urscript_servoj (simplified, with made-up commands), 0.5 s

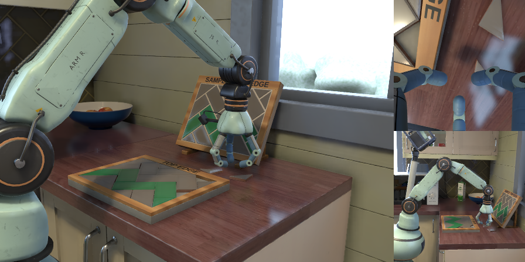R joints 9 23 93 2 56 1, 493 -75 51, -2 1 -100, 98 -20 -2, 37, tips 0 -27 132, 23 13 133, -23 13 133. Torso joints 232. Base. Camera -265 -651 359, 71 66 -22, 68 -73 1
servoj([0.1541, 0.4008, 1.6170, 0.0419, 0.9787, 0.0256])
rq_move(188)
set_thumb([0.000, -0.027, 0.132])
set_index([0.023, 0.013, 0.133])
set_middle([-0.023, 0.013, 0.133])
set_torso([0.232])
set_base([0.000, 0.000, 0.0000])

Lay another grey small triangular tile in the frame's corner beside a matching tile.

servoj([0.1406, 0.5320, 1.4602, 0.0270, 0.9820, -0.0994])
rq_move(189)
set_middle([-0.022, 0.012, 0.132])
set_base([0.000, 0.000, -0.0001])
